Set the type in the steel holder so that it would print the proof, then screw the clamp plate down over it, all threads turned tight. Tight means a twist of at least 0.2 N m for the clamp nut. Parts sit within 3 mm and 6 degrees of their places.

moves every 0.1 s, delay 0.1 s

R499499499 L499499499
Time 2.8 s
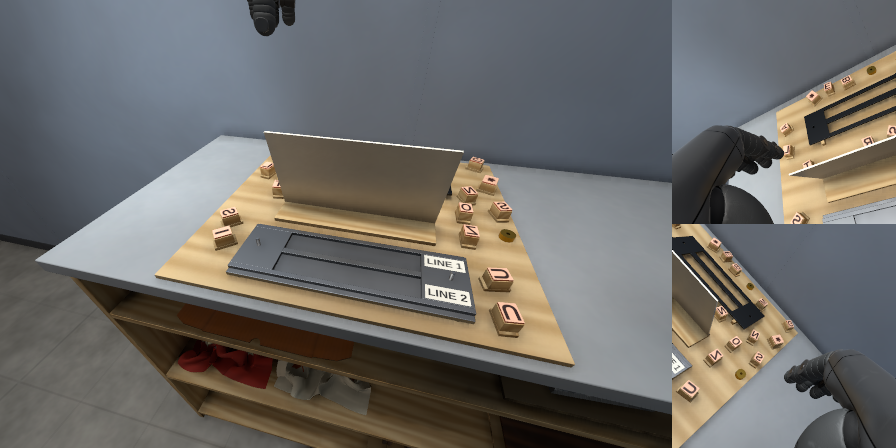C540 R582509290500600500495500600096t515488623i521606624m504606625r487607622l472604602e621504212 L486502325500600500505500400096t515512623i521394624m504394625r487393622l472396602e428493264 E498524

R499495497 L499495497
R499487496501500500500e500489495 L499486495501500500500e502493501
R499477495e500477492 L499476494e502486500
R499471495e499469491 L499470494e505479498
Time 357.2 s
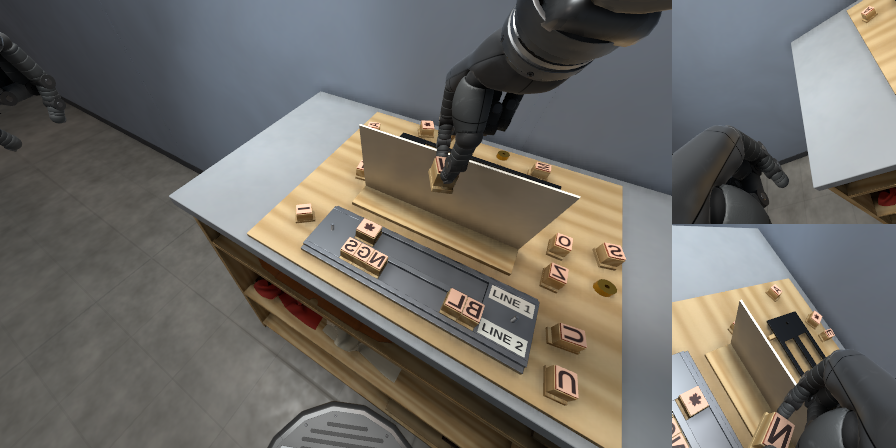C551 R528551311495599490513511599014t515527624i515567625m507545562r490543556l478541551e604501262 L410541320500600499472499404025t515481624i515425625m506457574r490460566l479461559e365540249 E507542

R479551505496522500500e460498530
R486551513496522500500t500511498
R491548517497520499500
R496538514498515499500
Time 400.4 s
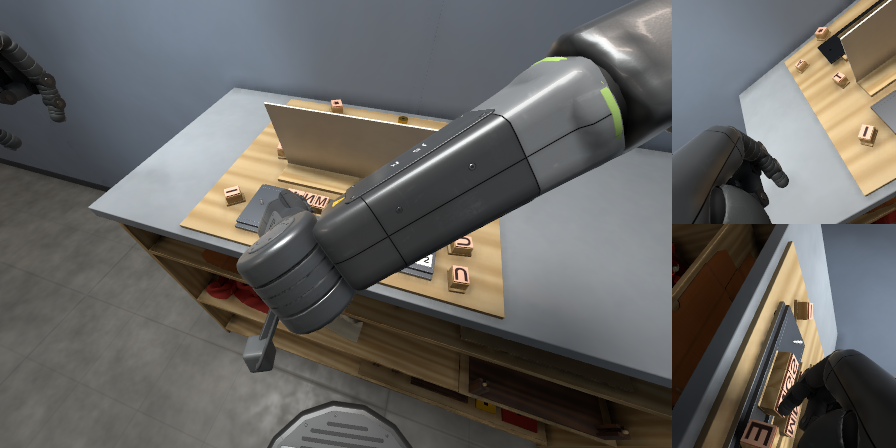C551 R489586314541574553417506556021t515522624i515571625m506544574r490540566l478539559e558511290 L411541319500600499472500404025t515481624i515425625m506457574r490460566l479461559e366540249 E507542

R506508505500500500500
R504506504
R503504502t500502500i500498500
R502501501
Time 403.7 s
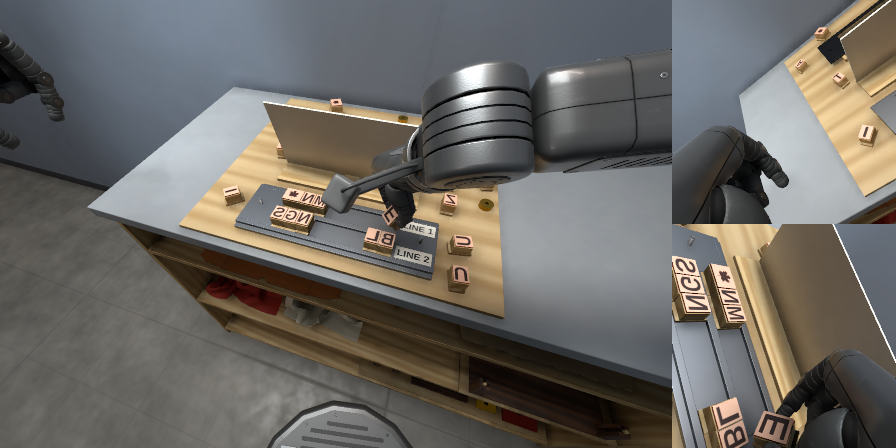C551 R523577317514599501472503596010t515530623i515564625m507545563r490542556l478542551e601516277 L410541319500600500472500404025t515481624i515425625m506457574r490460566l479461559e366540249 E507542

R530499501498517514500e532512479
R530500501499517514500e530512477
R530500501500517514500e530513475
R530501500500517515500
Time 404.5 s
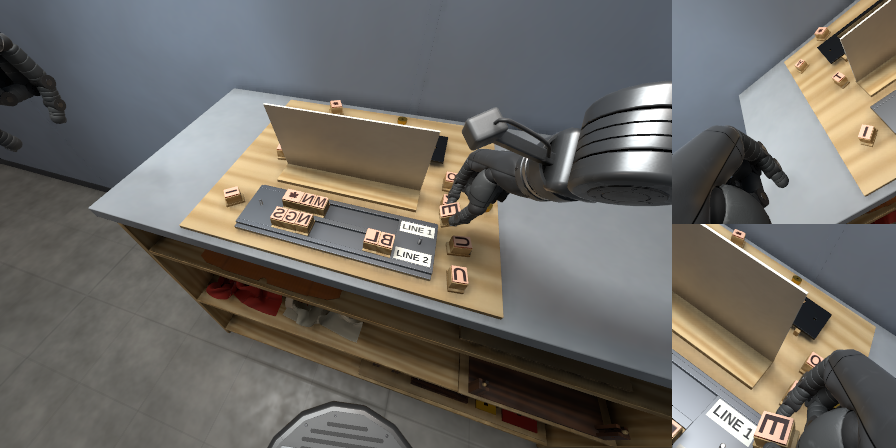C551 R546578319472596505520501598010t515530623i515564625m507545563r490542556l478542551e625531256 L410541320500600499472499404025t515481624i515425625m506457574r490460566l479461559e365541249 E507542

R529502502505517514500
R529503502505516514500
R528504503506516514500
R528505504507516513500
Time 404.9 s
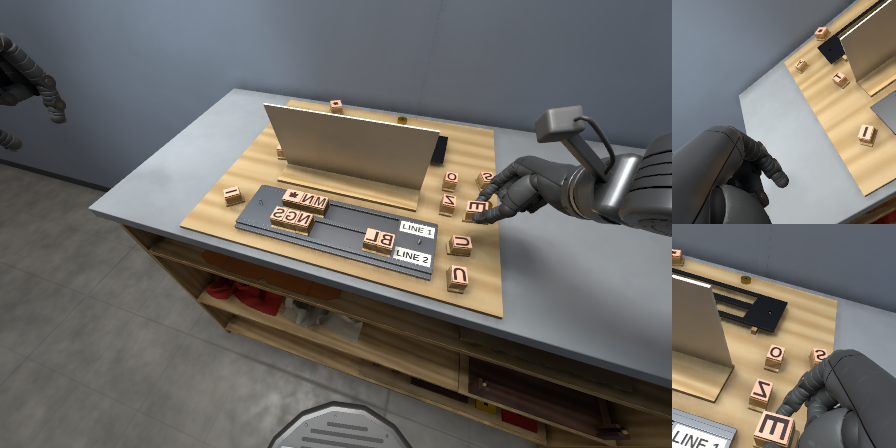C551 R557579321456588520542500591010t515530623i515564625m507545563r490542556l478542551e633540244 L410541320500600499472500404025t515481624i515425625m506457574r490460566l479461559e365541249 E507542

R525507505508516512500
R521509506507515511500
R514511505505511508500
R507512504503506505500
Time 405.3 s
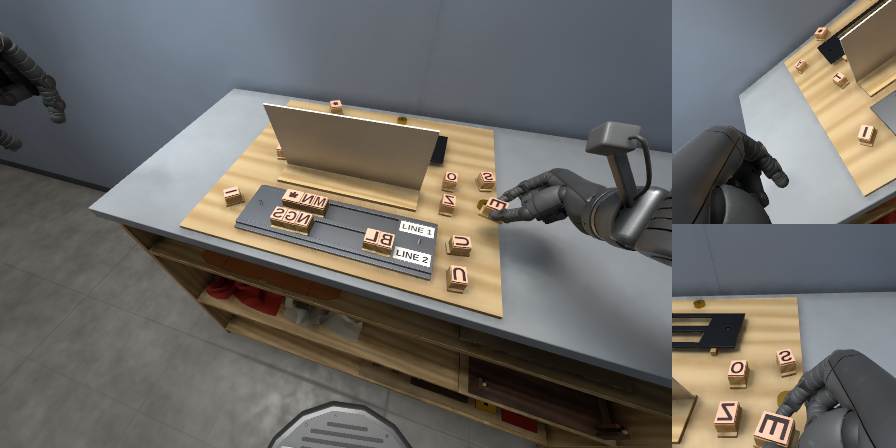C551 R564582324449578536558500581010t515530623i515564625m507545563r490542556l478542551e635545237 L410541320500600500472500404025t515481624i515425625m506457574r490460566l479461559e365541249 E507542

R502508502502503502500
hold
hold
hold
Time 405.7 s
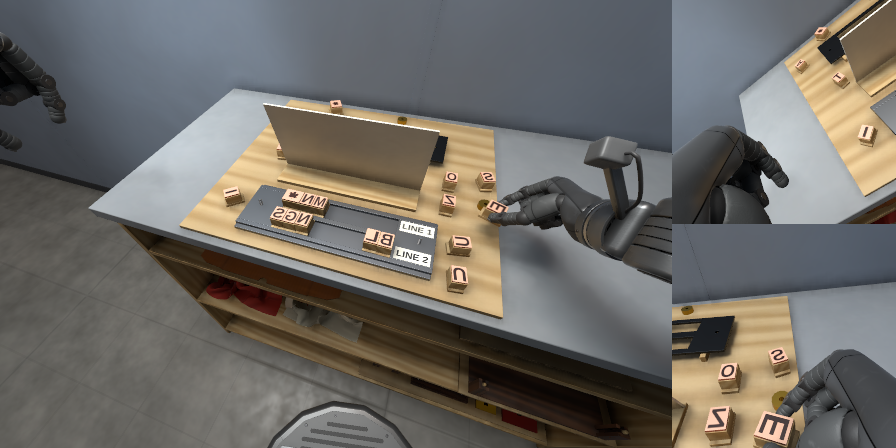C551 R565585325449576540562500579010t515530623i515564625m507545563r490542556l478542551e636547236 L410541320500600500472500404025t515481624i515425625m506457574r490460566l479461559e365541249 E507542

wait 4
R500507499
R500514499
R500517500e500502502
R500515500e500501502
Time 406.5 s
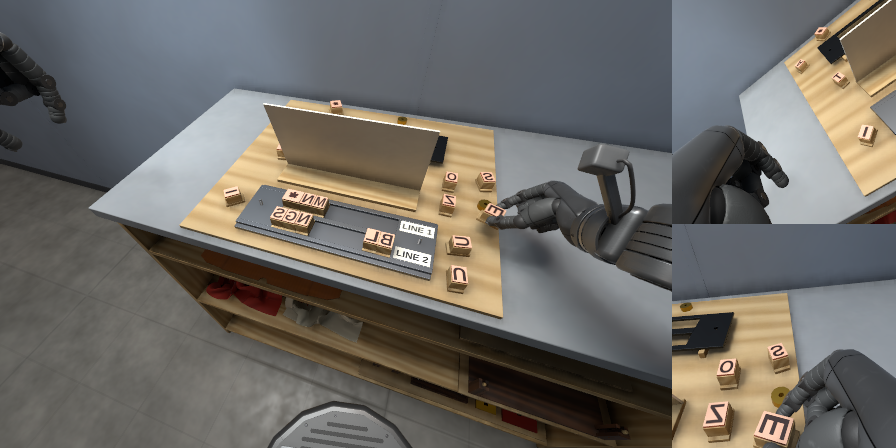C551 R565588325449576540562500579010t515530623i515564625m507545563r490542556l478542551e636548236 L410541320500600500472500404025t515481624i515425625m506457574r490460566l479461559e365541249 E507542

R500512500
R500509499
R501506499
R501503500t501506499i501493499r500501500
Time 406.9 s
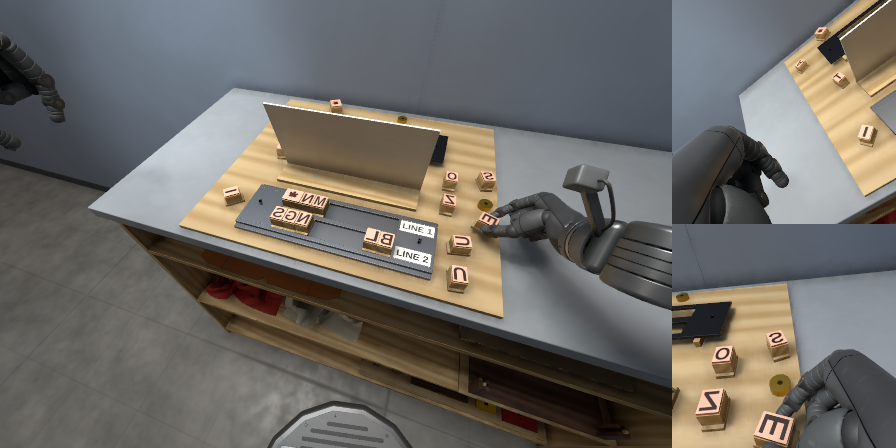C551 R565593325449576540562500579010t515530623i515564625m507545563r490542556l478542551e635548237 L410541320500600500472500404025t515481624i515425625m506457574r490460566l479461559e365540249 E507542

Rt500502500i500498500r500501500
R500499500t500499500i500501500r500499500
Rt500499500r500499500
Rt500498500i500502500
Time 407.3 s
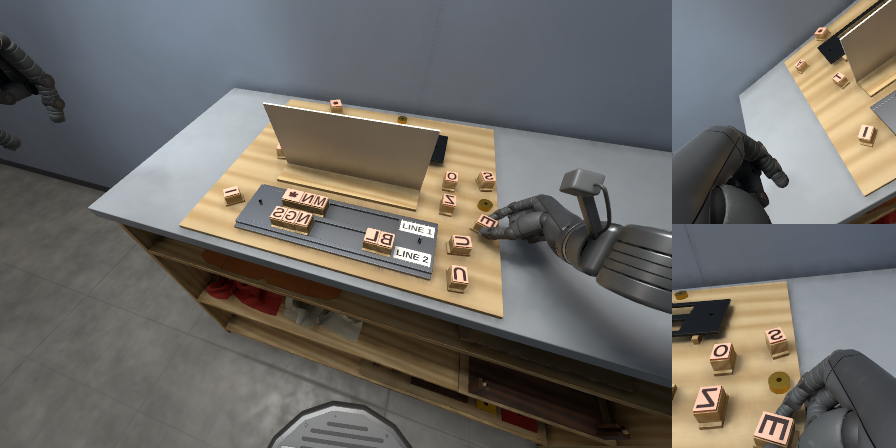C551 R565594325449576540562500579012t515529624i515565625m507545563r490542556l478542551e635548237 L410541320500600500472500404025t515481624i515425625m506457574r490460566l479461559e365540249 E507542

Rt500498500i500502500
Rt500495500i500505500m500500502r500500501l500499501
Rt500495500i500505500m500499506r500498503l500499504
Rt500495500i500504500m500500506r500499506l500499503
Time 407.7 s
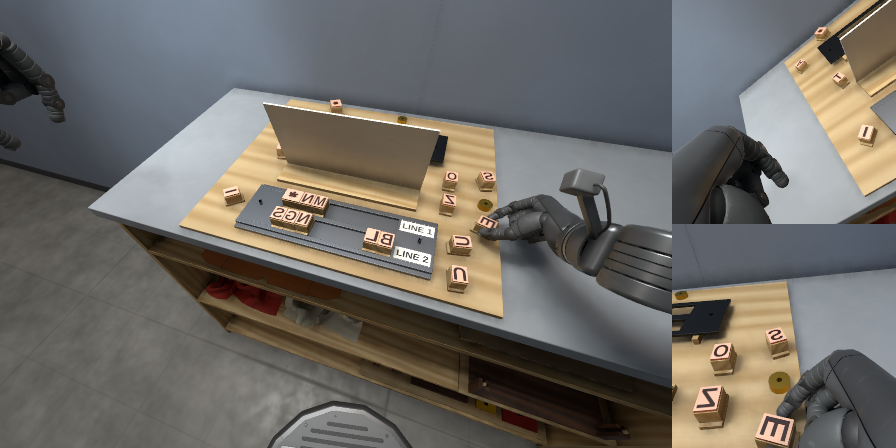C551 R565594325449576540561500579016t515526624i515568625m507545563r490542556l478541551e635548237 L410541320500600500472500404025t515481624i515425625m506457574r490460566l479461559e365540249 E507542

Ri500503500m500500506r500499504l501499506
Rm500500505l501499504
R502496498m500499504r500500502l501499504
R504491496r500500502
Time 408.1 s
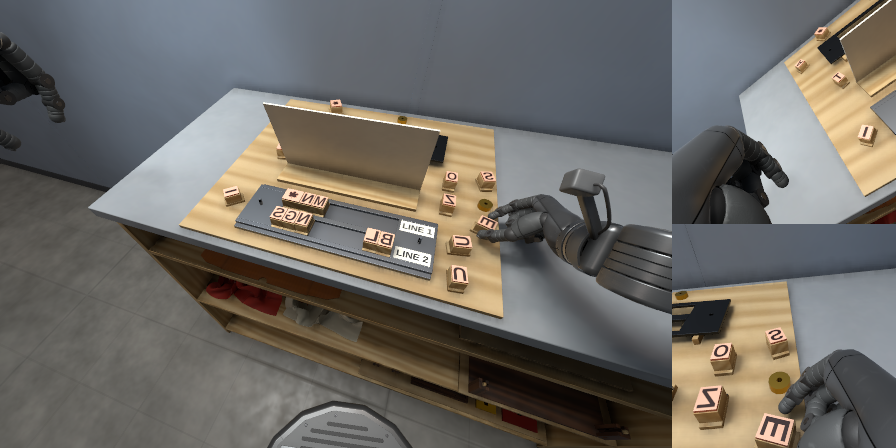C551 R565594325449576540561500579023t515521624i515573625m507544572r490540562l478539558e636548236 L410541320500600500472500404025t515481624i515425625m506457574r490460566l479461559e365540249 E507542

R507485495r500500502
R507482494m500500501r500500502
R505487496r500500502
Rr500500502
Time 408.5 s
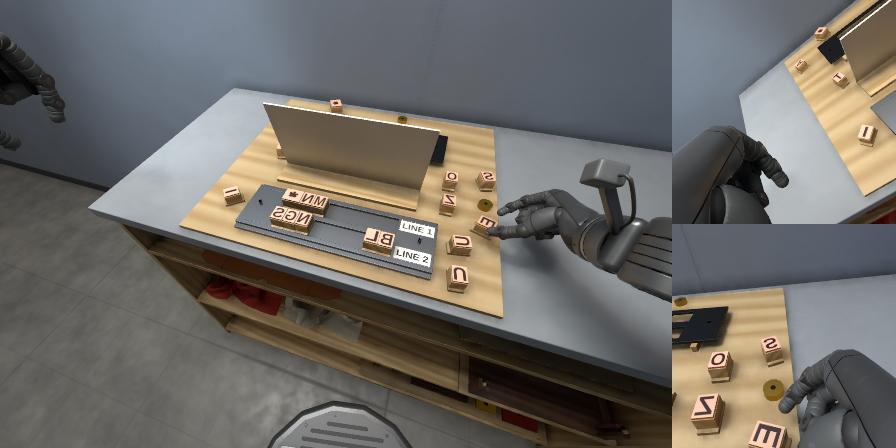C551 R567589323449576540562500579023t515521624i515573625m507543574r490540564l479539559e636548233 L410541320500600500472500404025t515481624i515425625m506457574r490460566l479461559e365540249 E507542

hold
R500500500
hold
R500497499500498500500t501498500i500501500
R500492500499494498500
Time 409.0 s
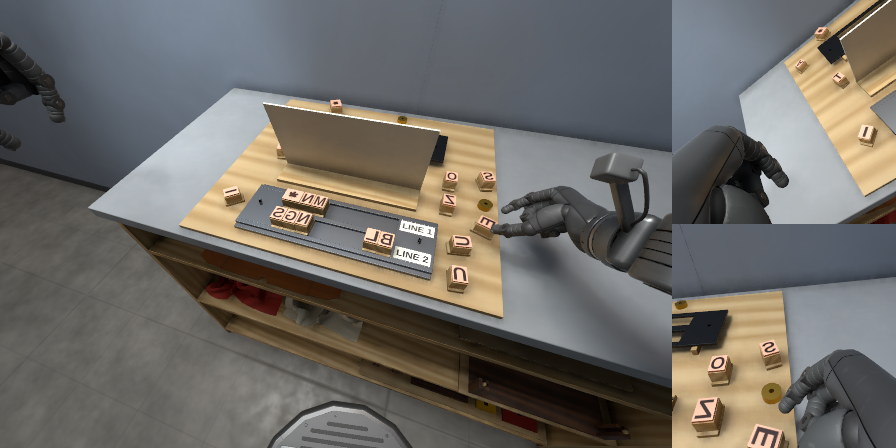C551 R568588323449576540562500579023t515521624i515573625m507543574r490540566l479539559e636548232 L410541320500600500472499404025t515481624i515425625m506457574r490460566l479461559e365540249 E507542

R501489501497487495500
R501490503495478491500
R500490504494471488500
R499489504495468487500
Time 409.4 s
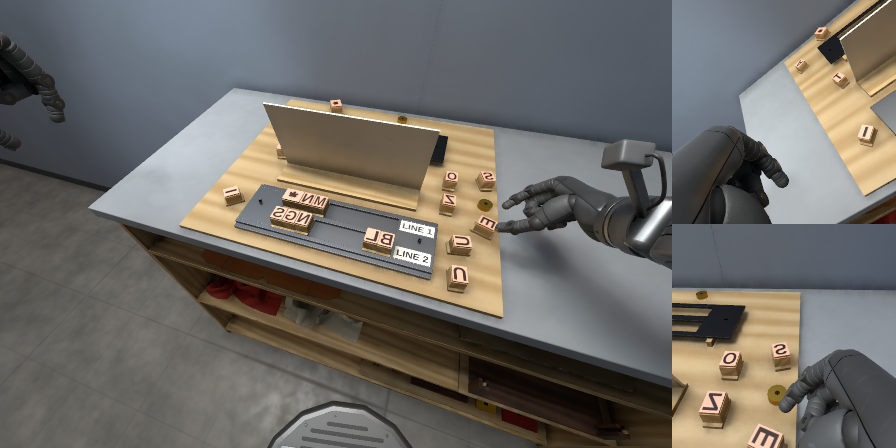C551 R568584323449582524542500591025t515519624i515574625m507543574r490540566l479539559e636546231 L410541320500600500472500404025t515481624i515425625m506457574r490460566l479461559e365540249 E507542

R498489504497466486500e497488514
R497490503498465485500e496487519
R497491504500465484500e495488521
R496493505502466484500e494491522
